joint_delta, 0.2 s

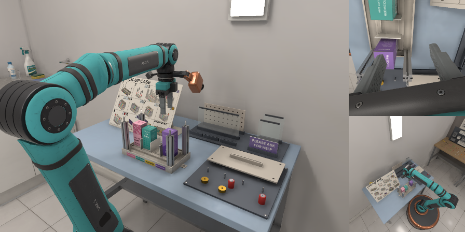R joints 3 -20 110 0 90 83, 445 -19 1039, 1 0 -100, 100 7 1, 68. Base. Camera -402 -427 1377, 85 37 -37, 40 -92 -1

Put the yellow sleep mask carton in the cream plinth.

R440560419507513387526 B500500500
